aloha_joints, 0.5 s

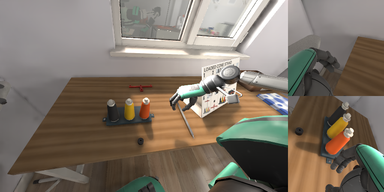R joints 74 120 -74 131 129 -50 -56, 330 -351 133, 0 4 -100, 61 79 3, 30, tips 15 24 124, 23 69 125, 6 70 125, -10 40 66, -22 40 59. L joints 101 79 -75 127 68 -67 86, 522 224 256, 21 -43 -88, -91 -41 -1, 58, tips 15 -10 125, 24 -83 126, 6 -83 126, -10 -40 66, -22 -40 59. Torso joints 187. Base. Head -28 34. Camera 163 -41 476, 61 -38 -69, -45 -89 9
[1.763, 1.376, -1.308, 2.221, 1.185, -1.170, 1.507, 0.60, 0.015, -0.010, 0.125, 0.024, -0.083, 0.126, 0.006, -0.083, 0.126, -0.010, -0.040, 0.066, -0.022, -0.040, 0.059, 1.299, 2.100, -1.292, 2.287, 2.243, -0.870, -0.973, 0.32, 0.015, 0.024, 0.124, 0.023, 0.069, 0.125, 0.006, 0.070, 0.125, -0.010, 0.040, 0.066, -0.022, 0.040, 0.059, 0.187, 0.000, 0.000, 0.000, -0.480, 0.594]

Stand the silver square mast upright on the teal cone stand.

[1.763, 1.375, -1.308, 2.221, 1.185, -1.170, 1.507, 0.61, 0.015, -0.009, 0.125, 0.024, -0.083, 0.126, 0.006, -0.082, 0.126, -0.010, -0.040, 0.066, -0.021, -0.040, 0.059, 1.337, 2.147, -1.570, 2.133, 2.309, -0.996, -1.533, 0.32, 0.015, 0.024, 0.124, 0.023, 0.069, 0.125, 0.006, 0.070, 0.125, -0.010, 0.040, 0.066, -0.021, 0.039, 0.060, 0.187, 0.000, 0.000, 0.000, -0.479, 0.594]
